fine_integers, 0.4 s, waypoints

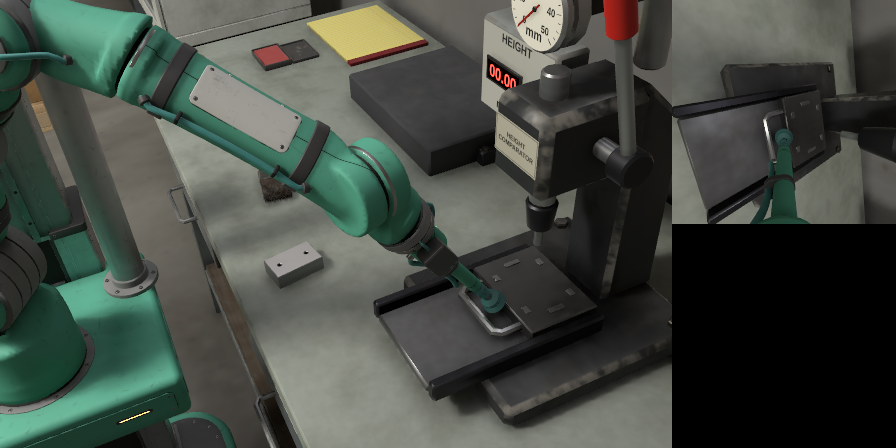R 331 609 69, 0 57 -82, 0 82 57, 40. Camera 886 213 747, -74 25 -62, 39 92 -10
33077,60858,6923,27,29944,9381,4000

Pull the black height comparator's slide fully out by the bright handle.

33042,58153,6423,15,29997,9372,4000
